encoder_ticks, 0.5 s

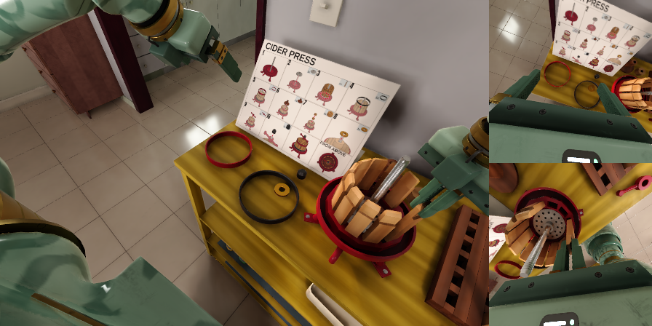R joints 98 29 -82 100 -124 118 71, 466 -92 1007, -7 6 -100, -63 -78 -1, 7. L joints 101 80 -65 134 -135 103 21, 456 329 1131, 63 0 -77, -1 -100 0, 110. Torso joints 298. Base. Camera 147 43 1331, 55 37 -75, 55 -83 0
3158,2375,1119,3190,634,3386,2860,7,3195,2955,1303,3576,510,3220,2291,110,298,0,0,2048

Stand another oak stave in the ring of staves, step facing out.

3154,2363,1109,3174,628,3382,2859,0,3195,2954,1303,3576,509,3221,2291,110,298,0,0,2048
